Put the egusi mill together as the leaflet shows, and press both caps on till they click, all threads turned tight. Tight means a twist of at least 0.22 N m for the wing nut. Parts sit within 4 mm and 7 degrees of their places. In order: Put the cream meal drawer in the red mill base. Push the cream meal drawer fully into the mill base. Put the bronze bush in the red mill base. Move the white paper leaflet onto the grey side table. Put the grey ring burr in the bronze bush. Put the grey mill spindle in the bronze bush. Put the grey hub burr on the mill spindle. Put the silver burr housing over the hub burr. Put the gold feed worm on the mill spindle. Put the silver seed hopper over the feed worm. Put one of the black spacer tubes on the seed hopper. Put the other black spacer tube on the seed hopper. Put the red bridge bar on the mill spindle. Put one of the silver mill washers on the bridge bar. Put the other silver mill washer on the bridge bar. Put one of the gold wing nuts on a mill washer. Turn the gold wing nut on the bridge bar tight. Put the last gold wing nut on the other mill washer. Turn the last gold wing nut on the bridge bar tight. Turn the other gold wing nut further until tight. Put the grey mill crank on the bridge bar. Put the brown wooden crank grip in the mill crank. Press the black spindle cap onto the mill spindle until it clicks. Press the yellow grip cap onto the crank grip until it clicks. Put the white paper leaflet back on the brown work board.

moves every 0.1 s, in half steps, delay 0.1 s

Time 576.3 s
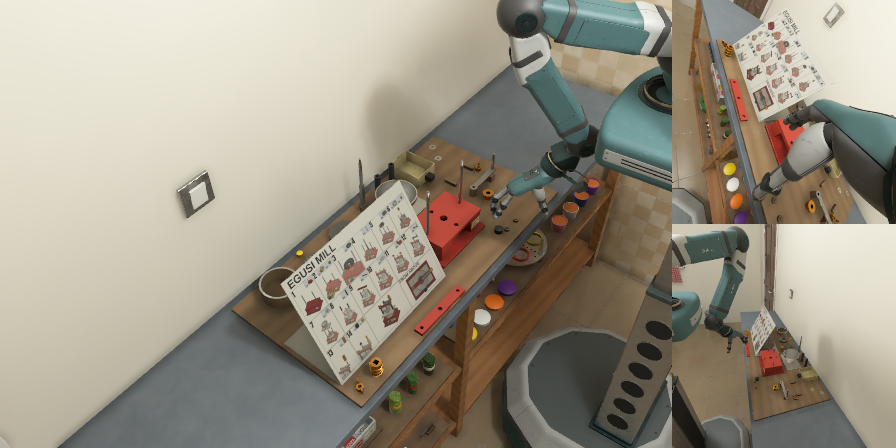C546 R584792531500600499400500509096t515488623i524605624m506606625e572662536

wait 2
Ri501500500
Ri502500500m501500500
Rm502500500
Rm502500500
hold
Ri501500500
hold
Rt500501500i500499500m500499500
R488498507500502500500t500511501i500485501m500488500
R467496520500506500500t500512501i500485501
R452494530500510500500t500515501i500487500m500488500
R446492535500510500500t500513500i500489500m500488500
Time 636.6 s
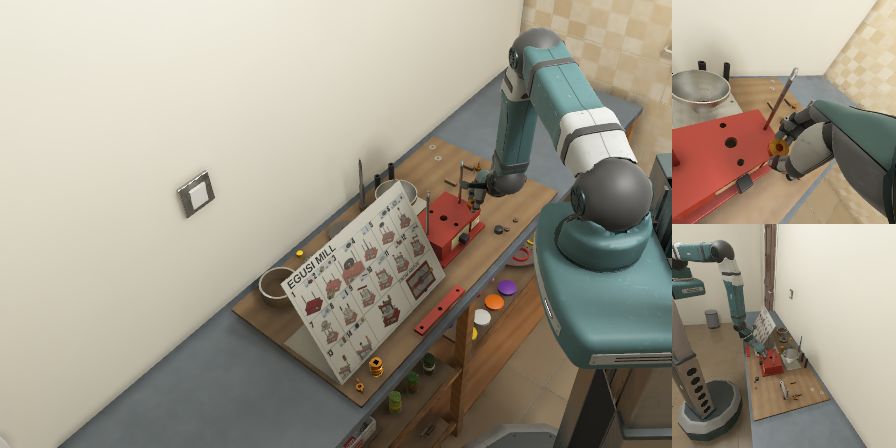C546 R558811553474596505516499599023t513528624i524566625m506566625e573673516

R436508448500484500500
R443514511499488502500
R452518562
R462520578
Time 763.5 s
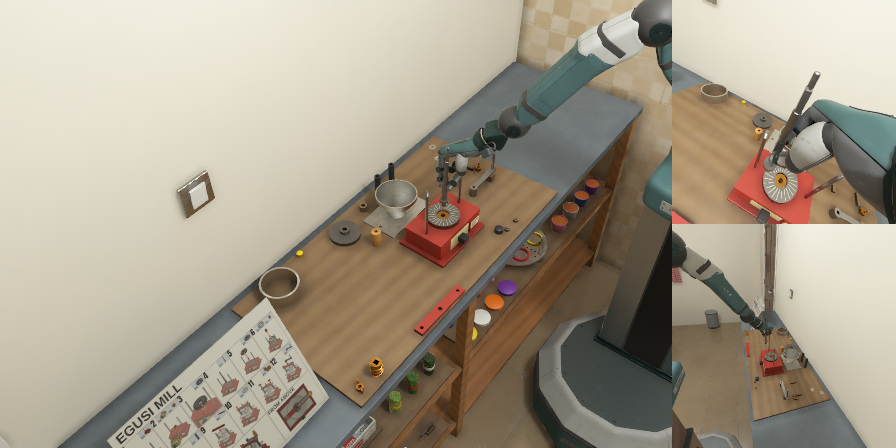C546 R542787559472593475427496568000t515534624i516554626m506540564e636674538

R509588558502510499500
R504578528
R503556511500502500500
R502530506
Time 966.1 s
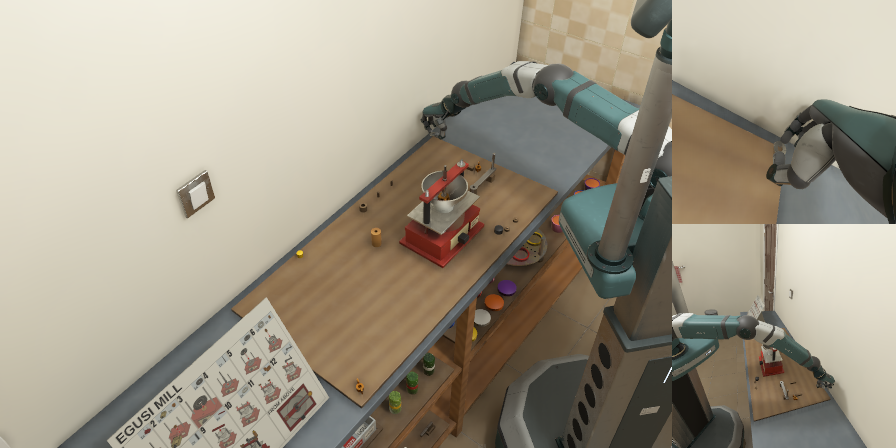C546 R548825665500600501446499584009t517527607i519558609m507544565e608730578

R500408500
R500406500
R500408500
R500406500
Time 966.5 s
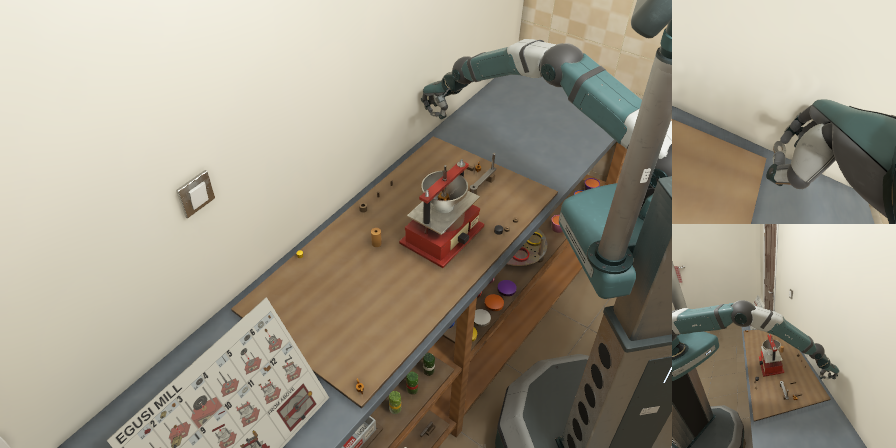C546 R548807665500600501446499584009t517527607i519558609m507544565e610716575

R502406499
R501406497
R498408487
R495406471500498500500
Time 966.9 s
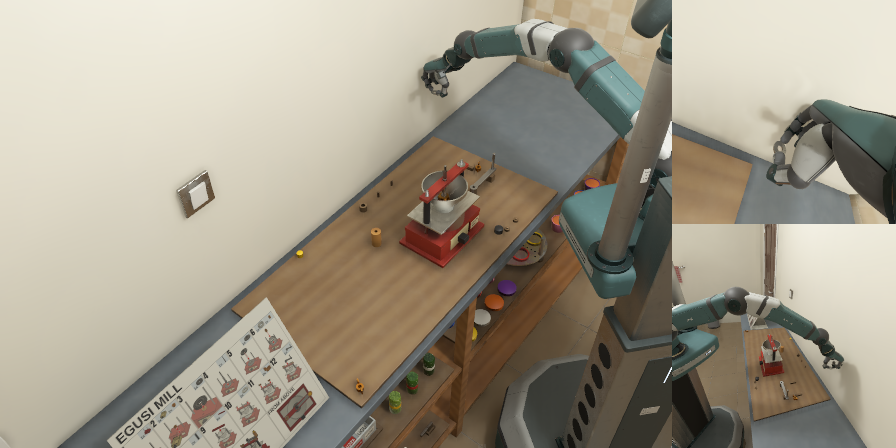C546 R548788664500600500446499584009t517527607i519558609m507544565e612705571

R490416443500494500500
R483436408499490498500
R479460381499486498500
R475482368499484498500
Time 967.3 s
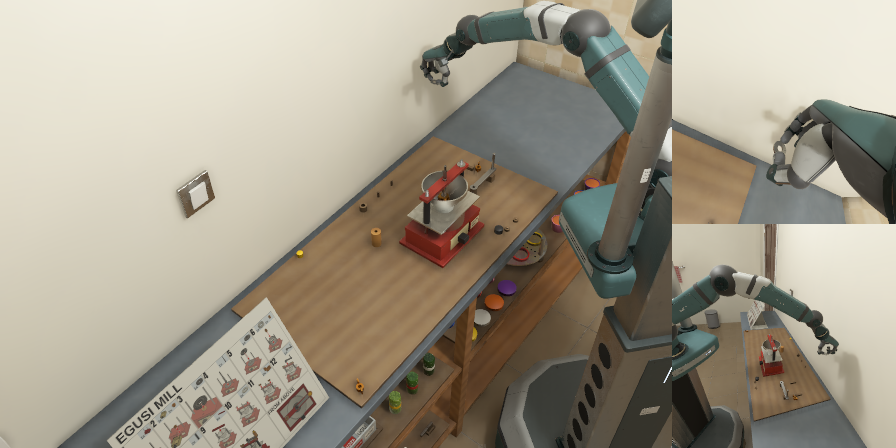C546 R545774646500600501440499580009t517527607i519558609m507544565e615688559

R475496363500482500500
R475502363500482500500
R474502361497480499500
R471500360497480499500
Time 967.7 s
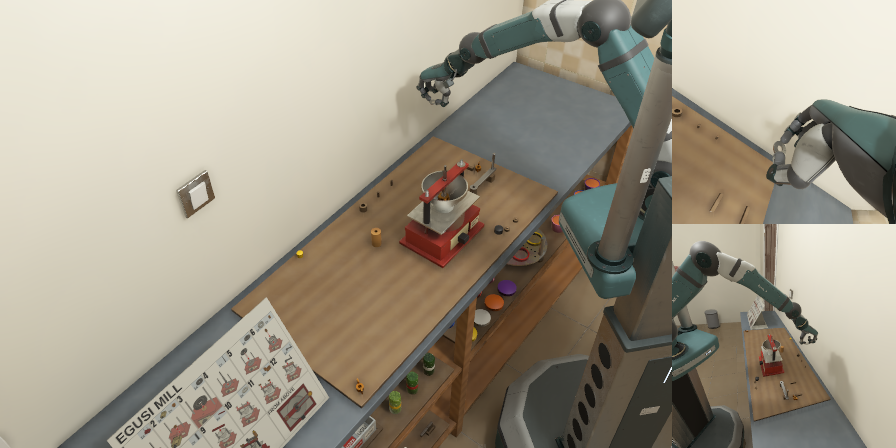C546 R541773618499600501430499572009t517527607i519558609m507544565e617676545

R471502360497478499500
R471502360498478501500
R471500360500476500500
R471500360500474500500
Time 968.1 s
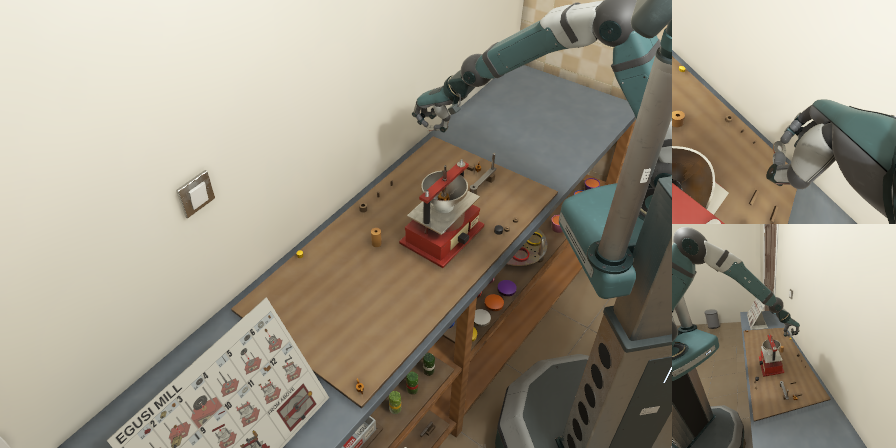C546 R536773590499600501419499559009t517527607i519558609m507544565e619669533

R472502358497474499500
R472506358497474499500
R474524375498476501500
R478554402498480501500
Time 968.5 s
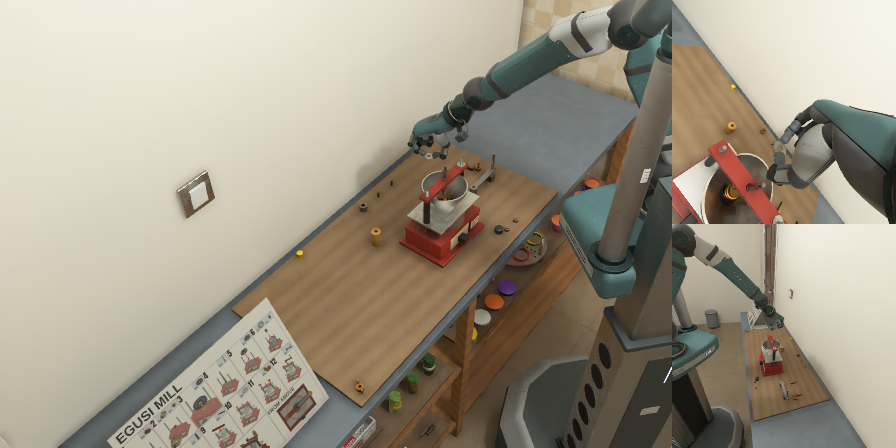C546 R531775562499600501410499543009t517527607i519558609m507544565e620666523

R485570434497488499500
R492566466497494499500
R496542487
R497518495
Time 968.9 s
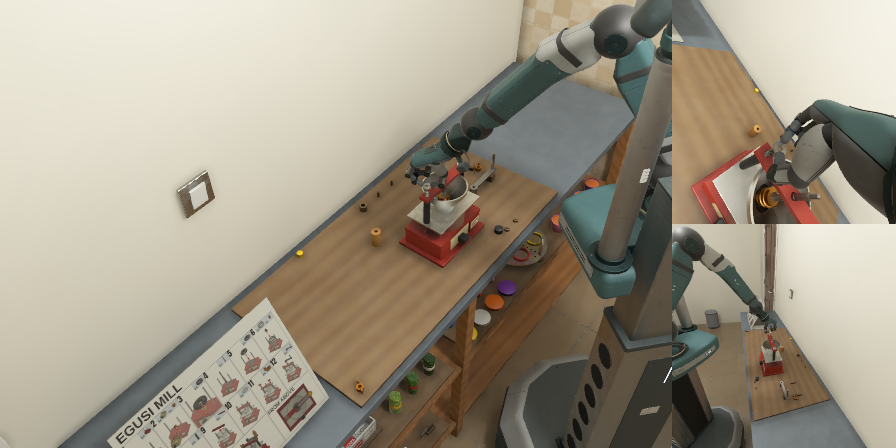C546 R529787554500600500408500538009t517527607i519558609m507544565e612670524

hold
hold
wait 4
R503502501
R504506503503498501500
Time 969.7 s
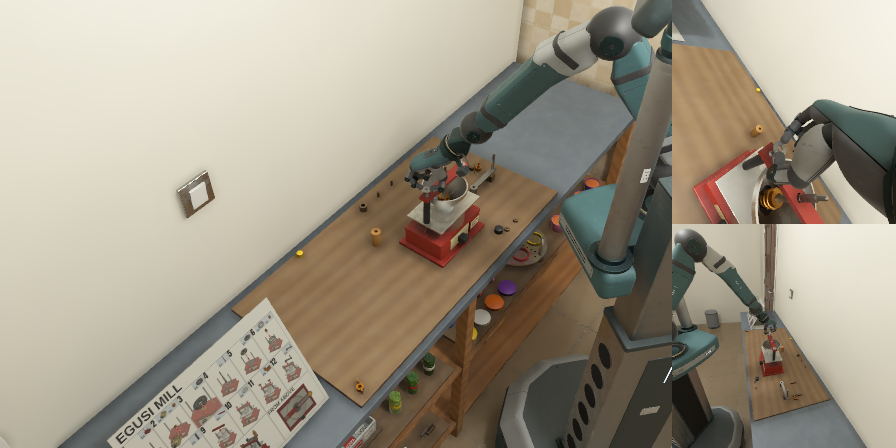C546 R529788553500600500408500538009t517527607i519558609m507544565e612670524

R504510503
R501512502
R500512500
R500512500m500501499
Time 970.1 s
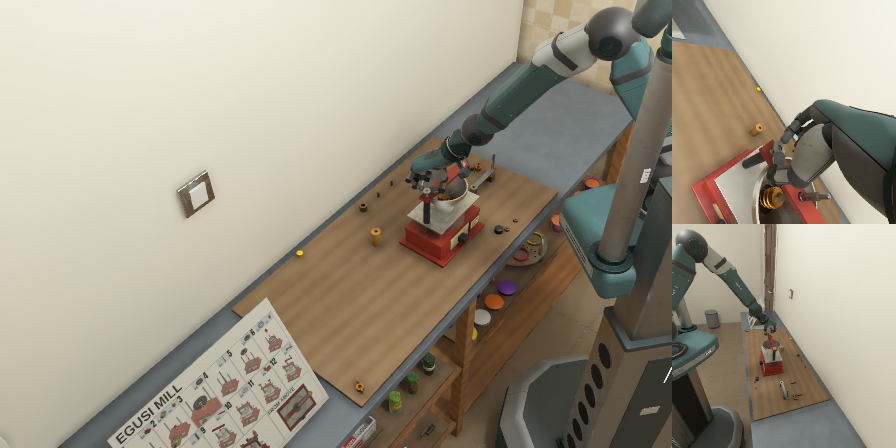C546 R529790554499600501407499537009t517527607i519557608m507544565e611671524

R500510500t500502498
R500510500
R500508500
hold
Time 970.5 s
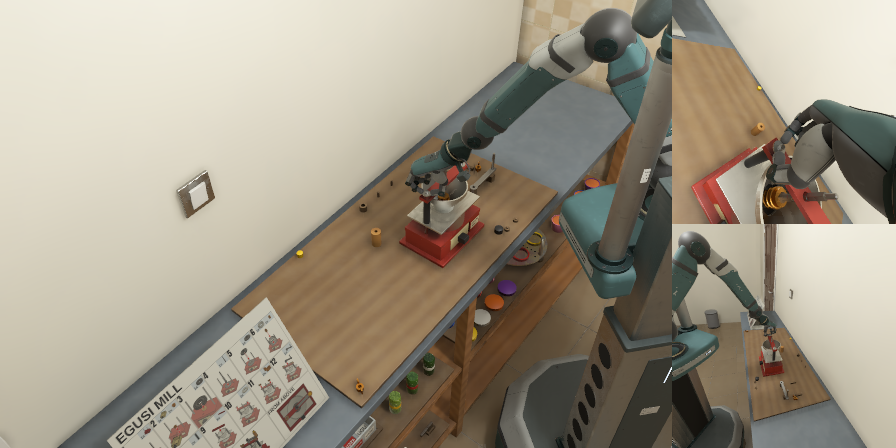C546 R529792554499600501407499537010t517527607i519557609m506545564e609672525

hold
hold
Rt500501500i500498499
Rt500500501i500499500
Rt500498500i500502500
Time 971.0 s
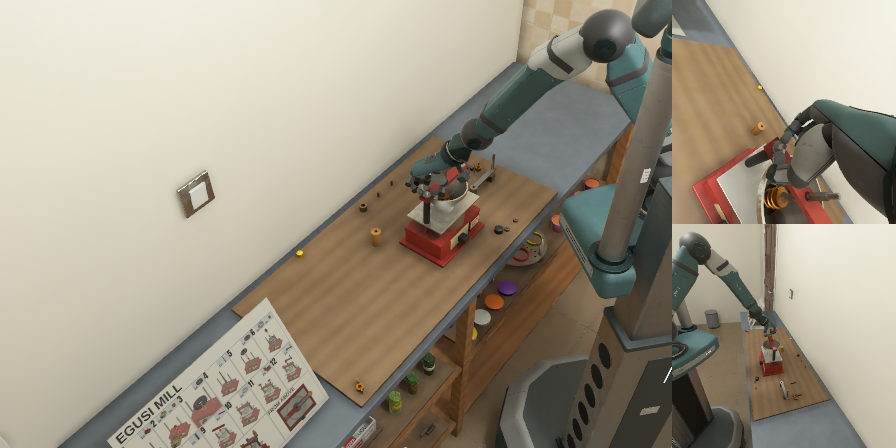C546 R529793554499600501407499537010t517527607i519557609m506545564e609672525

Rt500495501i500505500
Rt499492499i499514499m500499502
Rt499497499i498512499m500499505
Rt500501499m500499507
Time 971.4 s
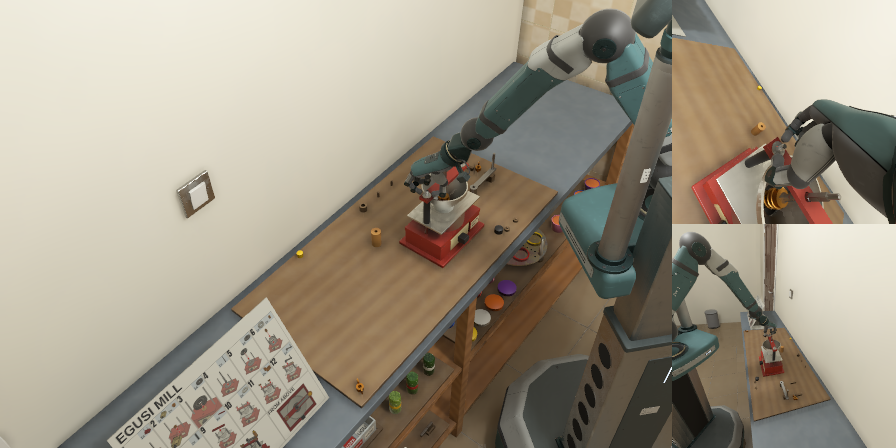C546 R529793554499600501407499537020t517521607i518566608m507544565e609672525

Rm500500506
Rm500500505
hold
hold
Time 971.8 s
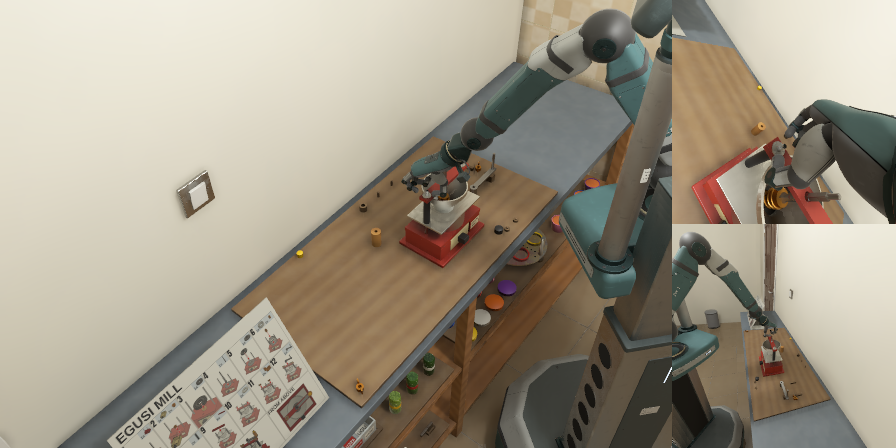C546 R529793554499600501407499537020t517523607i517571608m506544573e609672525

R500476500
R502452499m500500501
R504444498
R504454498
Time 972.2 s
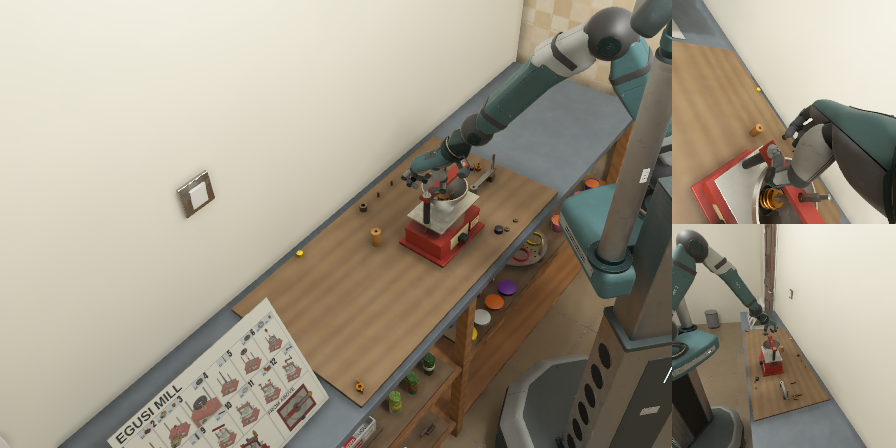C546 R529786554499600501407499537019t517523607i517571608m506543574e614669523

R500472500
hold
hold
hold
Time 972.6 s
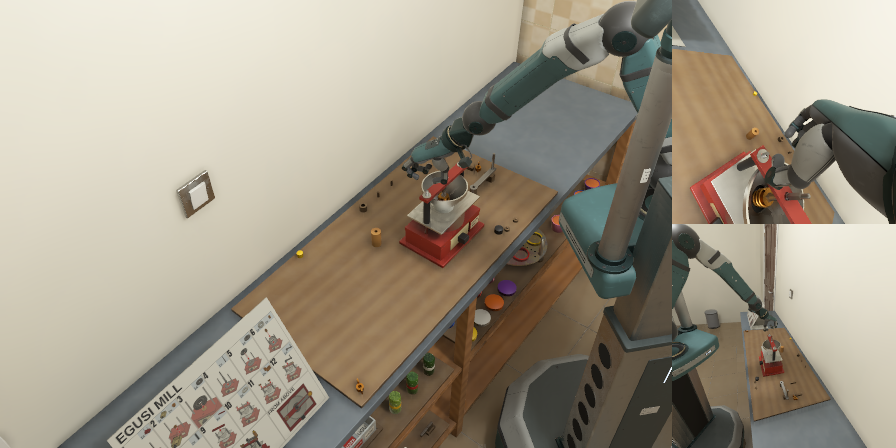C546 R529781554499600501407499537019t517523607i517571608m506543574e616667522

Rt500500501i500501502
Rt500495508i498508510
Rt502483516i498521517
Rt499471516i499527514
Rt500471508i500522506
Rt498481500i501511500
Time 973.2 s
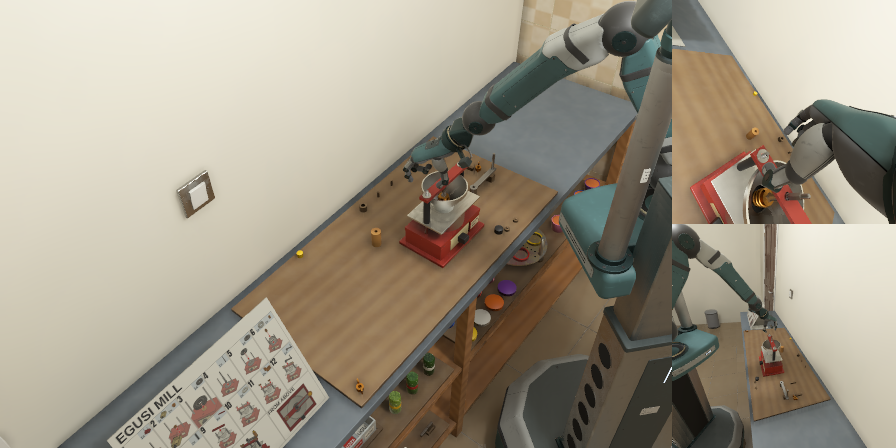C546 R529781554499600501407499537054t518501625i515597625m506543574e616667522

Rt498491498i501506499
hold
Ri500503499
hold
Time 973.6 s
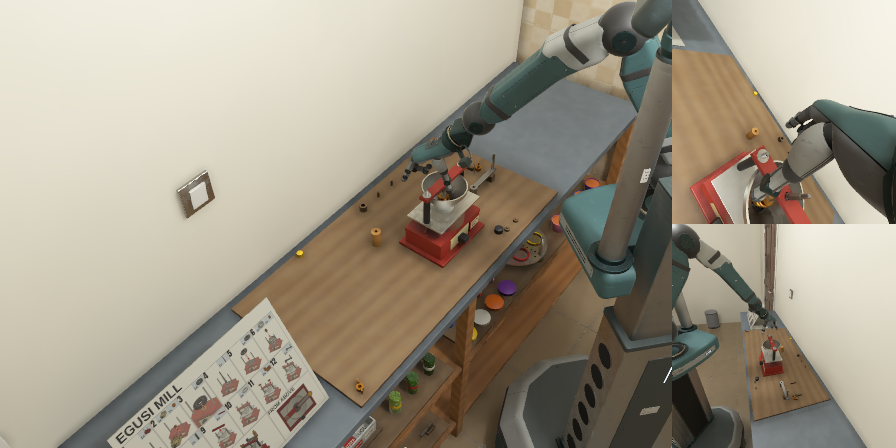C546 R529781554499600501407499537072t515487623i516605624m506543574e616667522

R496504488500496500500t500512502i500485502
R486514467500492500500i500489502
R473526440500486500500t500514501i500487501
R460536415500480500500t500511500i500490500
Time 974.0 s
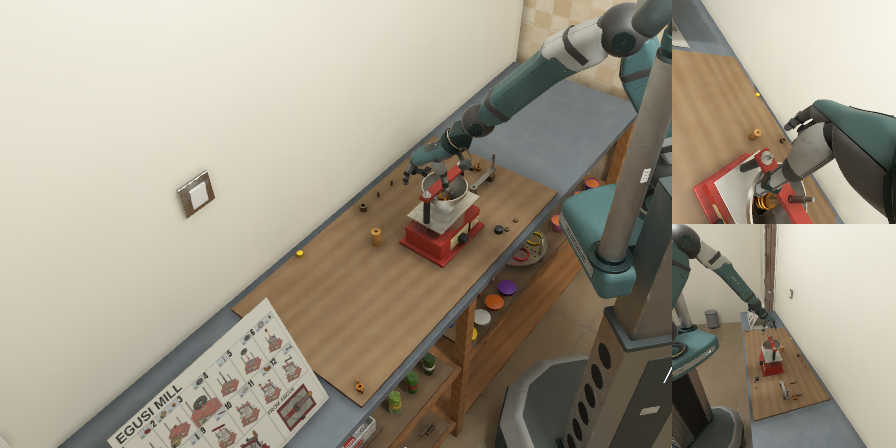C546 R528783549499600501406499534056t515498625i515594626m506543574e613669521

R453544396500476500500t500509500i500490500
R450548386500474500500t500511500i500490500
R448548381500474500500t500510500i500490500
R444548378498476501500t500509500i500490500
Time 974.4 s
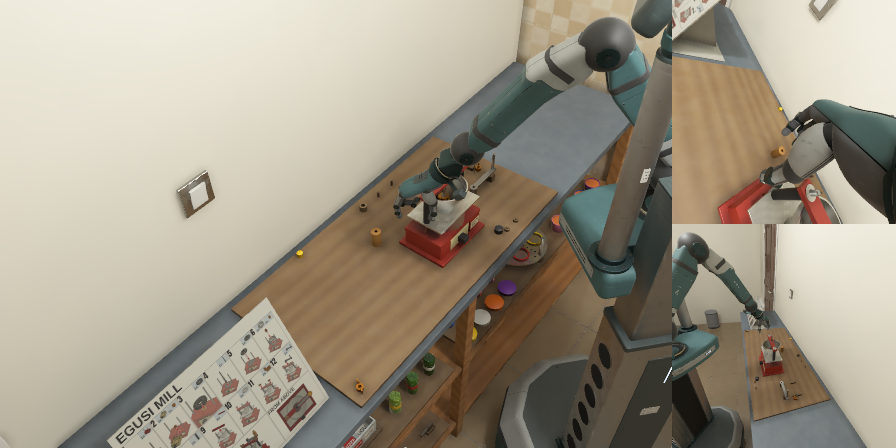C546 R518793528500600501401499517037t515510625i515582626m506543574e603675515

R446550377498476501500t500509500i500489500
R446550377498476501500t500509499i500493499
R446550377498476501500t500500499i500495499
R447548379498478501500t501513497i502484496m500500498
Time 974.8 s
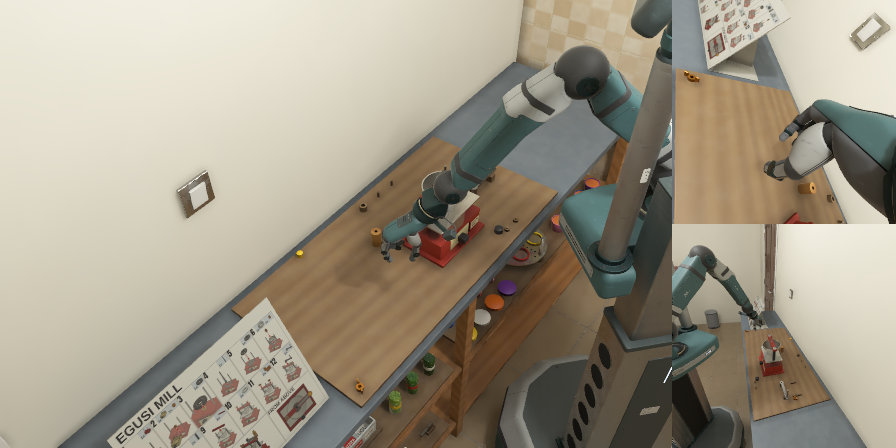C546 R506803503500600501400500499021t515521624i516570625m507543574e591685506

R447550379498480501500t500503500i500499500m499500500
R449550378498480501500
R449550378498480501500t500503500i500499500m500500501
R447548379498482501500t500500501i499503501
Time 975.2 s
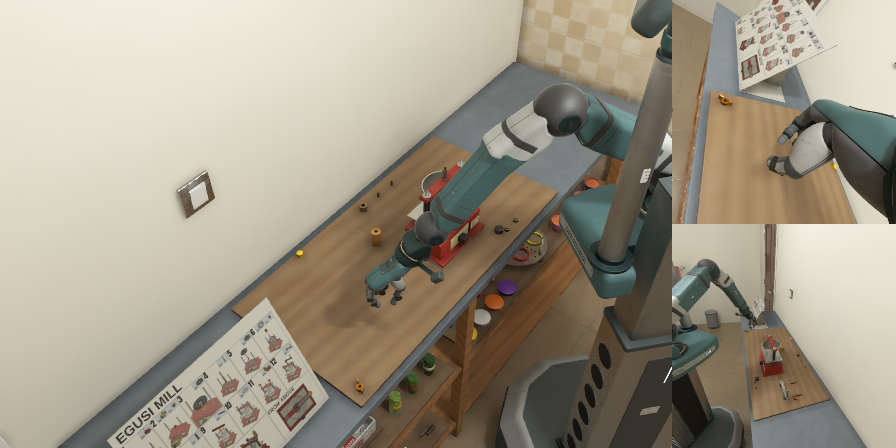C546 R495814479500600501401501484015t515525624i516567625m506544574e581699494

R449546383498484501500
R454542393499484503500
R462536409499488503500
R471526432498492501500
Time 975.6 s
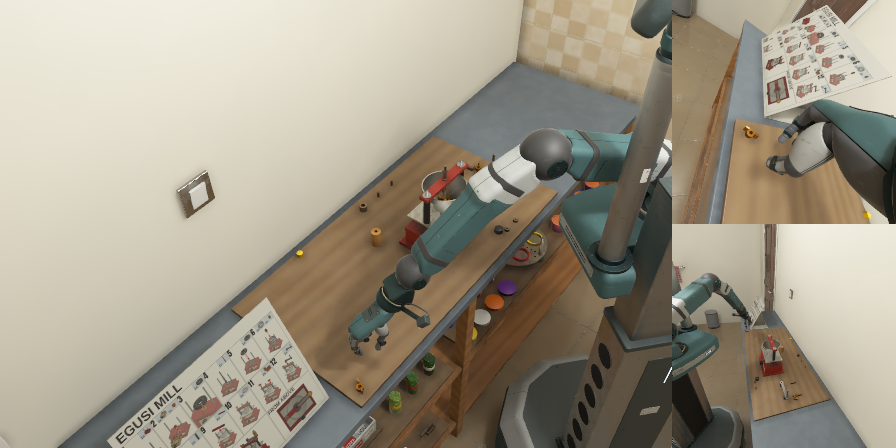C546 R485824456500600501404501472015t515525625i515568626m506544574e576715484

R481516458498494501500
R493506481
R499500494
hold
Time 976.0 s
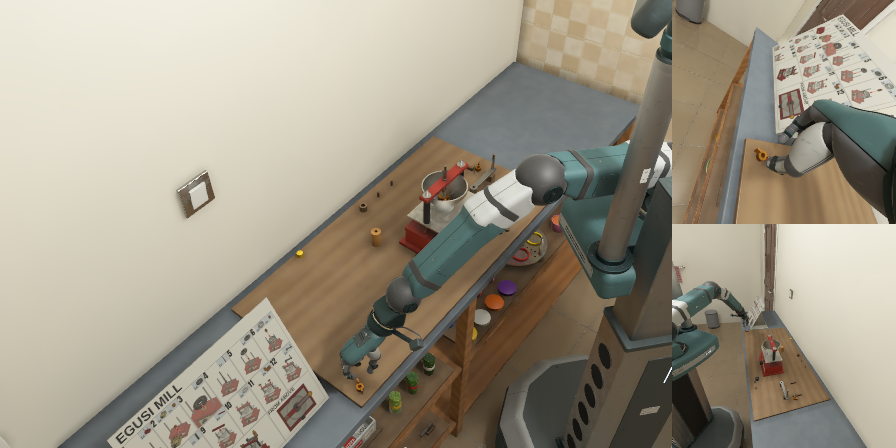C546 R482827448500600500405500469016t515525625i515568626m506544574e575721482

R500500500500500500500
hold
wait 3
R494520501
R490540503
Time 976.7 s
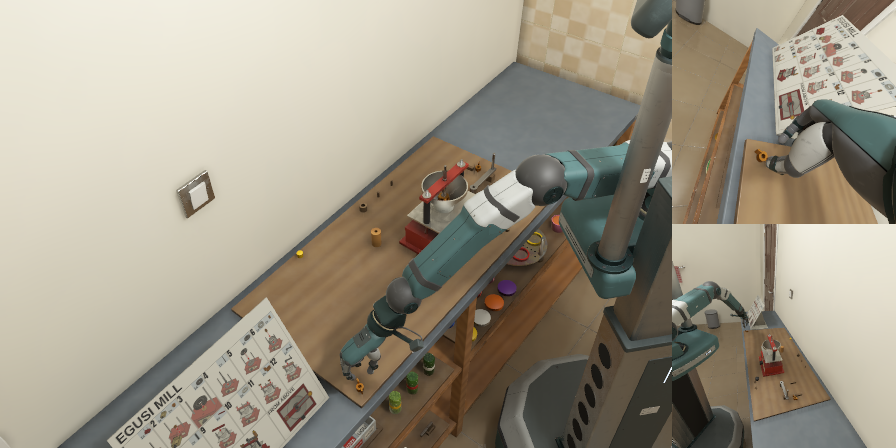C546 R482827448500600500405500469016t515525625i515568626m506544574e575722482

R493552504498502501500
R495550503
R498546501
R500538500
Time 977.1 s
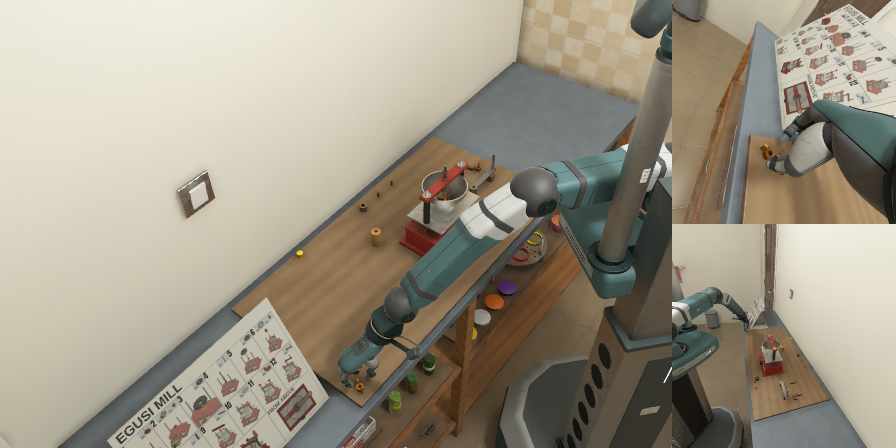C546 R480837449500600500404500470016t515525625i515568626m506544574e573732482

R500522500
hold
hold
Rt500507500i500494500
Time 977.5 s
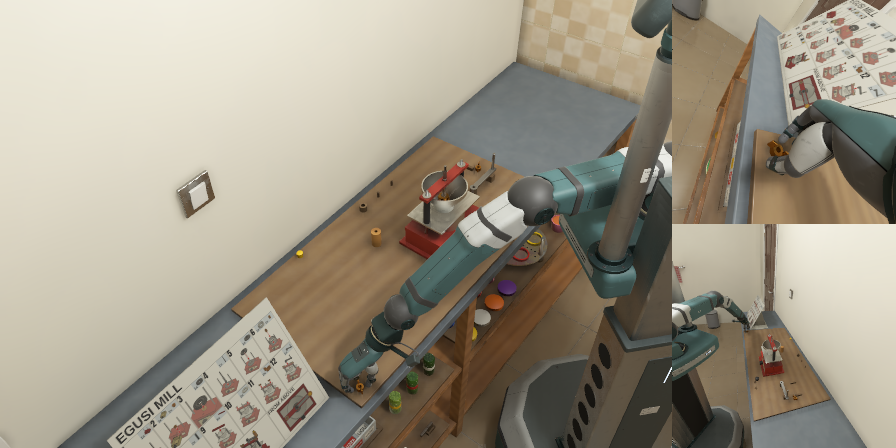C546 R480841448500600500404500470016t515525625i515568626m506544574e573734481

hold
Ri500493500
Rt500509499i501493500
Rt500509499i501494500
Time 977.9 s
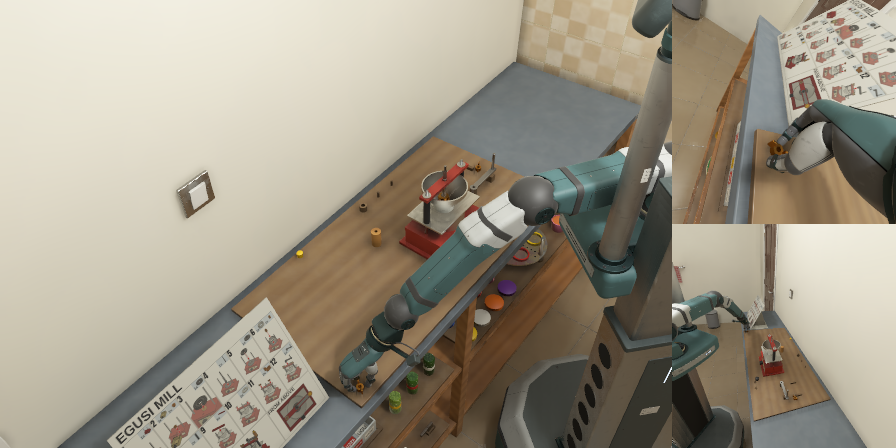C546 R480841449500600500404500470010t515528625i516561626m506544574e573734481

Rt500509499i501493500
Rt500506499i500496499
Rt500509497i501493497m500500498
Rt501513496i502489496m500500497
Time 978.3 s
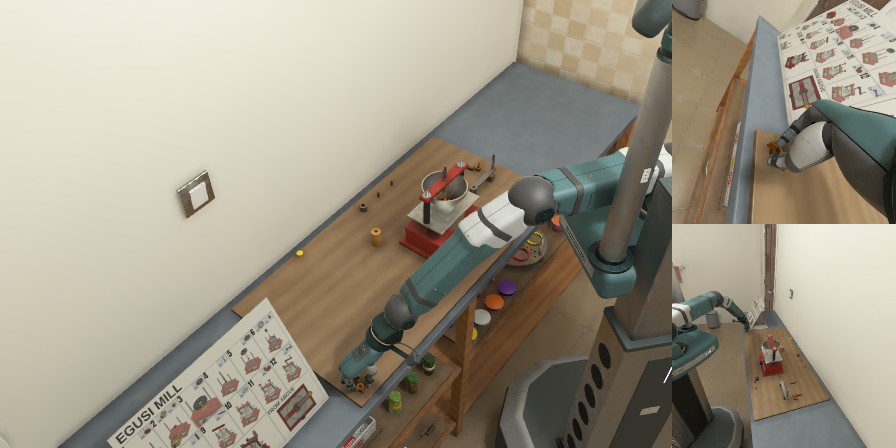C546 R480841448500600500404500470007t515529626i516558626m506544574e573734481

Rt501514496i502489496m500500497
Rt501515496i502489496m500500497
Rm500500497
Rm500500497
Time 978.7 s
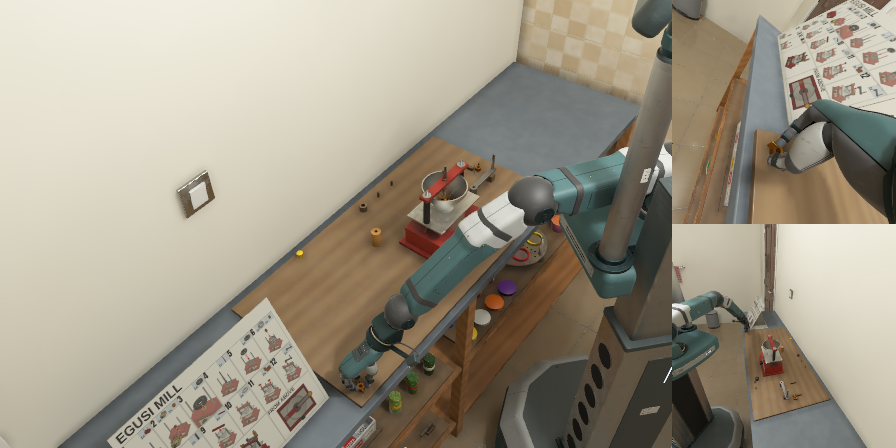C546 R480841448500600500404500470006t515529625i517557625m506544570e573734481

hold
Rm500500497
Rt501510498m499498498
hold
Rm499498499
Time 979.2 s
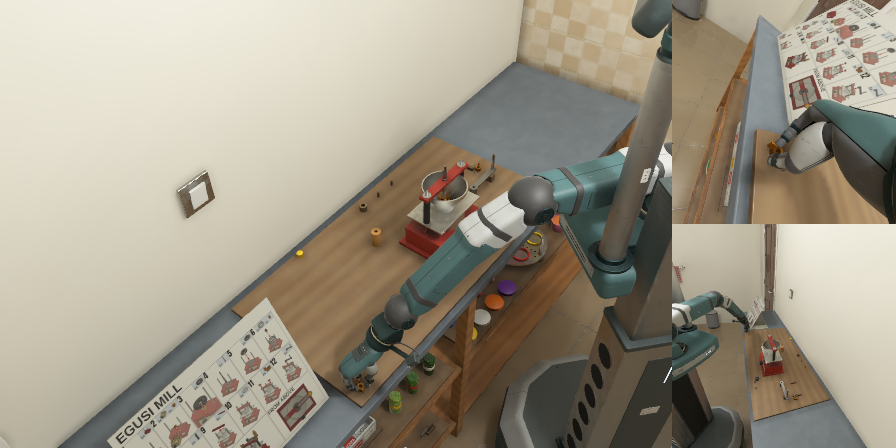C546 R480841448500600500404500470006t515529625i517557625m506542567e573734481

Rm500498498
Ri501491497
Rt501508498m500499498
hold
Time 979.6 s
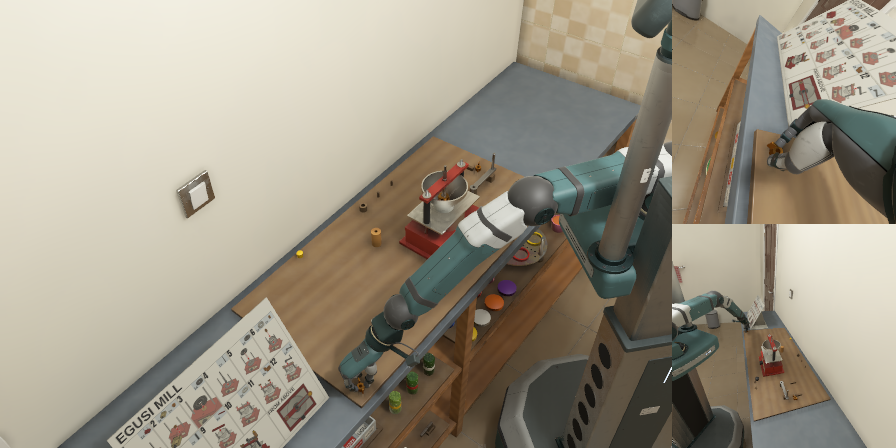C546 R480841448500600500404500470005t515529625i517557625m506541565e573734481

hold
Rt500508498
hold
Rt500507499
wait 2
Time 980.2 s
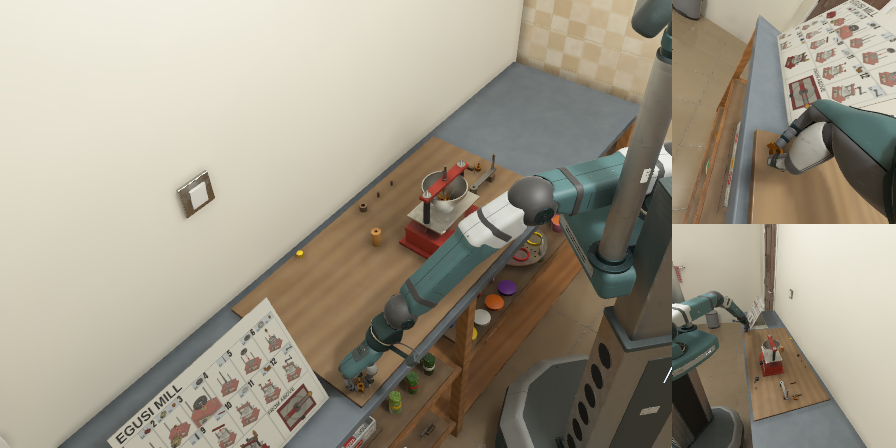C546 R480841448500600500404500471005t515528625i517556625m506540564e573734481

R505480502
R513458505
R535446512
R564450522
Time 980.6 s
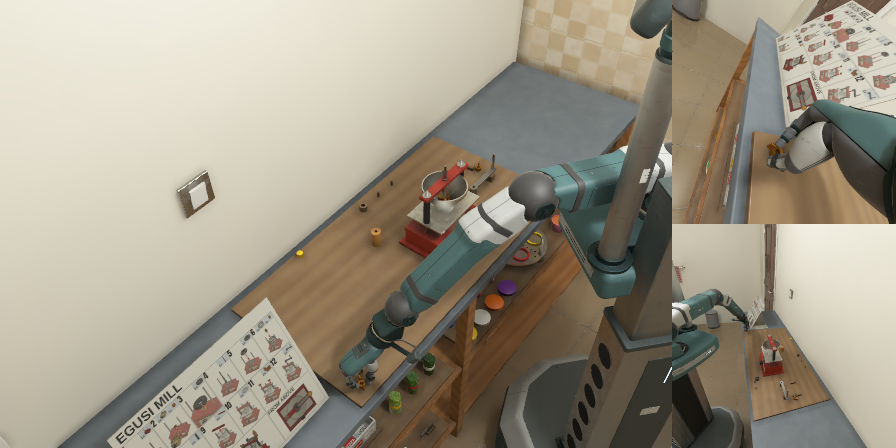C546 R482835449499600500404499470005t515528626i517556625m506540564e574725482

R589448532
R605446537
R612444547501502497500
R609444558501504497500
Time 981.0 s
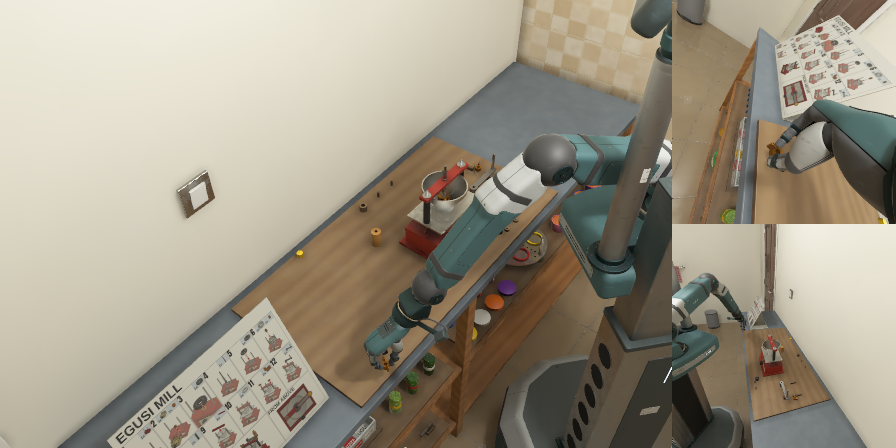C546 R501825456499600500404499471005t515528626i517556625m506540564e582701485

R591448580501510497500
R571454599499516498500
R554458614499520498500
R541462625502524499500
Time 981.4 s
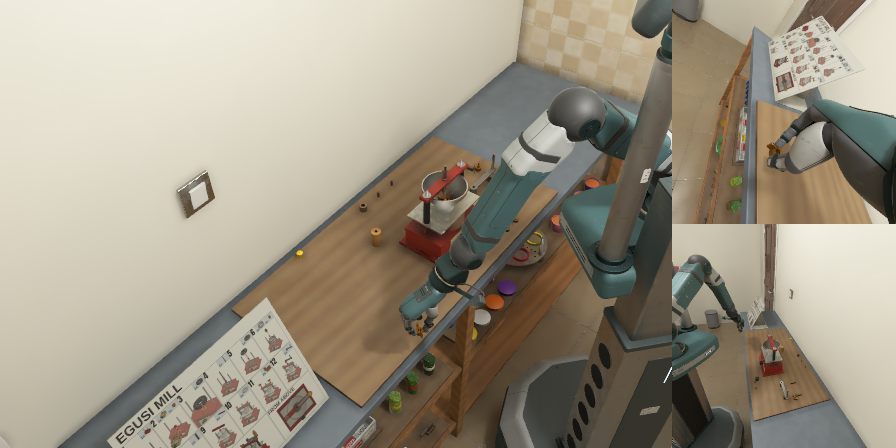C546 R519814473499600499402499479005t515528626i517556625m506540564e592685494

R535464630501526497500
R534466633501526497500
R539464633502528499500
R542464631502528499500
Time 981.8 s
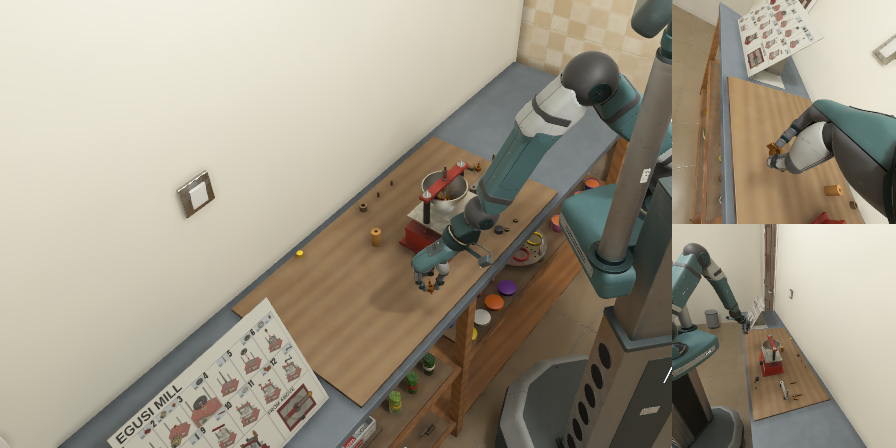C546 R526807499500600500400500497005t515528626i517556625m506540564e600676506

R549462627502530499500
R557462624502530499500
R566460619502530499500
R573460616502530499500
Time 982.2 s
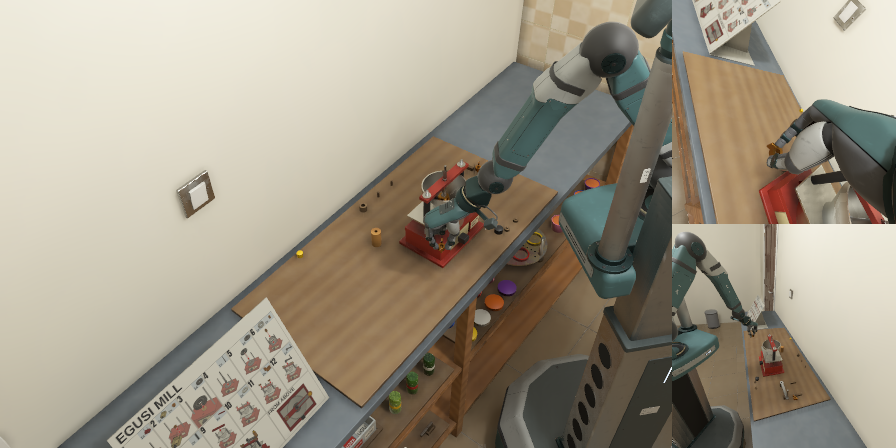C546 R537799524499600500402499518005t515528626i517556625m506540564e612669515

R582460611502530499500
R588460606502532499500
R593458602502534499500
R594458601501534497500
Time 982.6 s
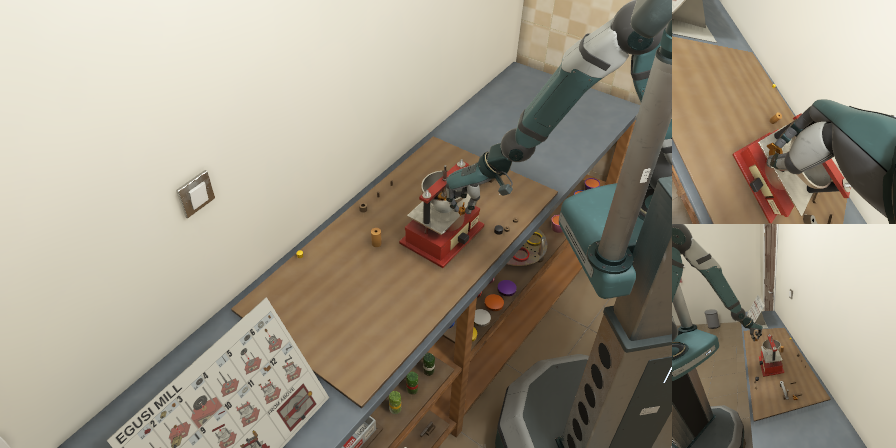C546 R554790545499600500408499540005t515528626i517556625m506540564e627662519

R584458606501534497500
R561458610502532499500
R507466608502524499500
R456476600
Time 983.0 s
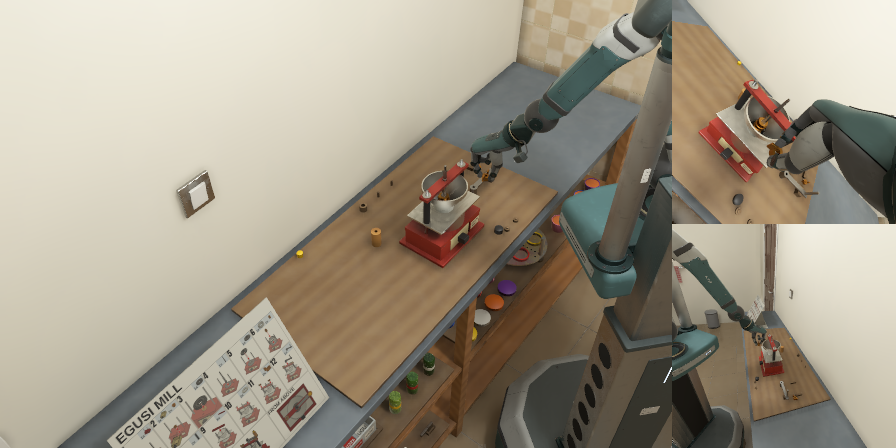C546 R568782565499600500420499560005t515528626i517556625m506540564e636660520

R435490581501504497500
R443500557
R469512531
R487522513
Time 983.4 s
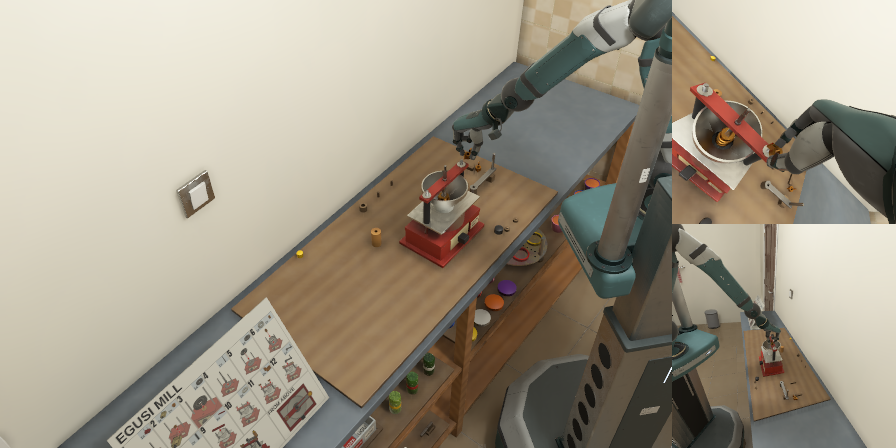C546 R555781580500600500421500562005t515528626i517556625m506540564e628664527

R496518504
hold
hold
hold
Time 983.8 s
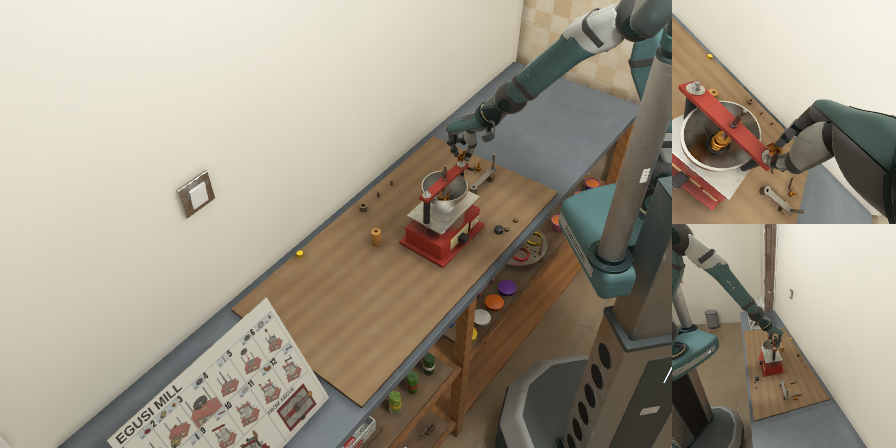C546 R555783580500600500421500562005t515528626i517556625m506540564e626665529

hold
hold
hold
hold
R502504499
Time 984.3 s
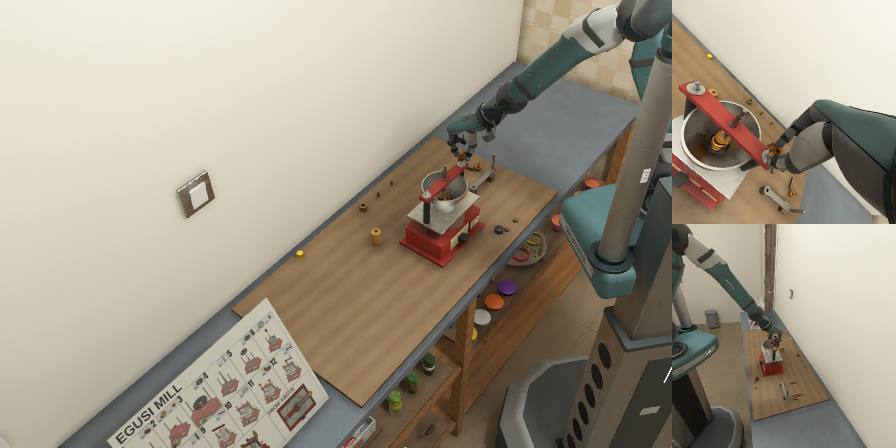C546 R555783580500600500421500562005t515528626i517556625m506540564e626665529

R501508497
R501510497
R500508500
R500508500
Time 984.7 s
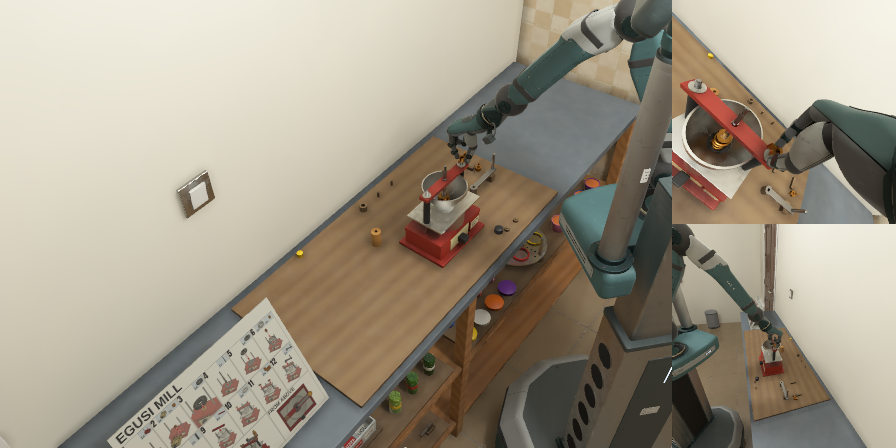C546 R555785580500600500421500562005t515528626i517556625m506540564e625665529

R500510500
R500510500501500502500
R502508499
R502504499
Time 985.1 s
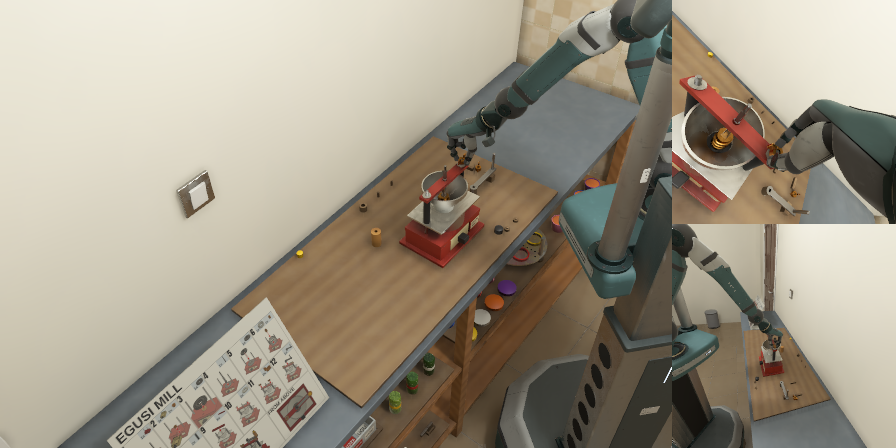C546 R555787580499600501421499562005t515528626i517556625m506540564e624666530

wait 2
Rt500504499i500496498
Rt500499500i500499500
Rt500498500i500502500
Rt500495500i500504500
R502498499t500491499i499511499m500500502
